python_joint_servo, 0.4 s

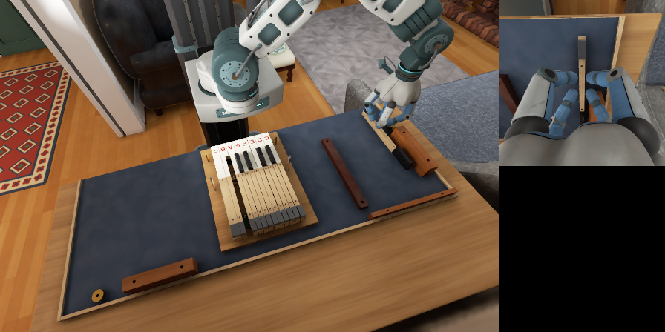R joints -9 -65 39 89 0 52 31, 344 448 59, -1 0 -100, 73 69 0, 28, tips 0 -24 158, 24 0 157, 0 24 157, -24 0 158. Torso joints 538. Base. Camera 751 -75 621, -55 11 -83, 29 96 -6
arm.servo_j([-0.156, -1.133, 0.683, 1.561, -0.008, 0.901, 0.540])
arm.gripper.move(0.028)
arm.move_thumb(0.000, -0.024, 0.158)
arm.move_index(0.024, 0.000, 0.157)
arm.move_middle(0.000, 0.024, 0.157)
arm.move_ring(-0.024, 0.000, 0.158)
torso.move(0.538)
base.move(0.000, 0.000, 0.000)

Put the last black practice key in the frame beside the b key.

arm.servo_j([-0.154, -1.137, 0.700, 1.569, -0.008, 0.873, 0.543])
arm.gripper.move(0.029)
arm.move_ring(-0.024, 0.000, 0.157)
